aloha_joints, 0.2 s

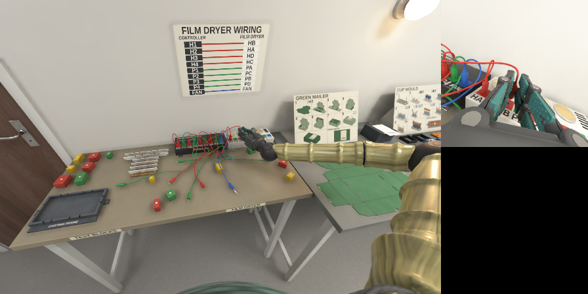R joints 94 70 65 113 -24 36 116, 856 -373 97, 98 17 -12, 17 -99 0, 13. Torso joints 599. Base. Head -17 38. Camera 133 -26 610, 75 -23 -61, -29 -96 0
[1.637, 1.214, 1.135, 1.968, -0.427, 0.632, 2.017, 0.11, 0.599, 0.000, 0.000, 0.000, -0.294, 0.662]

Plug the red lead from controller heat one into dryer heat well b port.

[1.634, 1.212, 1.135, 1.966, -0.431, 0.633, 2.020, 0.00, 0.598, 0.000, 0.000, 0.000, -0.294, 0.662]
